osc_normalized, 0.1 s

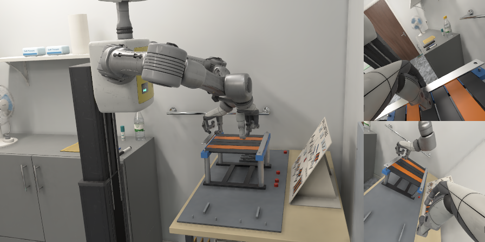R 529 -136 311, 0 0 -100, 28 96 0, 19, tips 16 26 122, 17 76 123, 7 47 80, -11 43 71. L 360 242 218, -6 12 -99, 100 -6 -7, 6, tips 17 -35 123, 19 -67 124, 7 -49 68, -11 -47 60. Base. Camera 578 -1435 687, -21 95 -23, 98 20 -6

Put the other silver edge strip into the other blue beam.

[0.000, 0.000, 0.000, 0.000, 0.000, 0.000, 0.63, 0.000, 0.000, 0.000, 0.000, 0.000, 0.000, 0.000, 0.000, 0.000, 0.000, 0.000, 0.000, 0.002, 0.008, -0.025, -0.002, -0.002, -0.006, 1.00, 0.000, 0.000, 0.000, 0.000, 0.000, 0.000, 0.000, 0.000, 0.000, 0.000, 0.000, 0.000, 0.000, 0.000, 0.000]
